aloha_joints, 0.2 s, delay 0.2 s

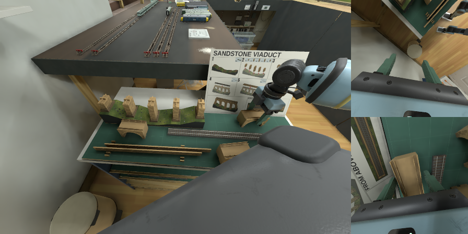R joints 116 98 -94 117 88 -84 -48, 350 -513 65, 1 1 -100, -92 39 0, 73. L joints -37 147 87 67 -75 108 -55, 589 266 322, 1 1 -100, -100 1 -1, 70. Torso joints 393. Base. Head -26 50. Camera 189 -33 472, 58 -28 -77, -43 -90 0
[-0.646, 2.564, 1.518, 1.165, -1.316, 1.885, -0.966, 0.63, 2.031, 1.711, -1.644, 2.039, 1.535, -1.471, -0.846, 0.66, 0.393, 0.000, 0.000, 0.000, -0.447, 0.873]

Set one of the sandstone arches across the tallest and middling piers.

[-0.646, 2.564, 1.518, 1.165, -1.316, 1.885, -0.966, 0.63, 2.030, 1.711, -1.646, 2.038, 1.534, -1.468, -0.846, 0.44, 0.393, 0.000, 0.000, 0.000, -0.445, 0.873]
